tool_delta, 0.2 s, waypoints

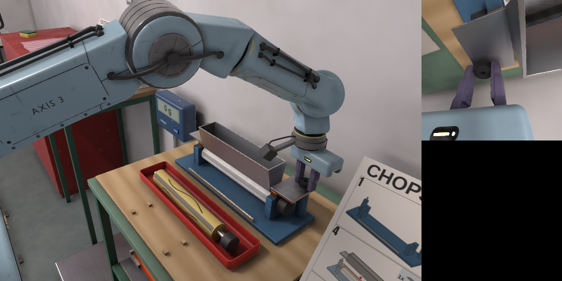R 201 415 577, 0 100 0, -53 0 85, 25. Base. Camera 533, 0 49 87, 100 -1 0

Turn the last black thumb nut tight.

R495499500500500555475
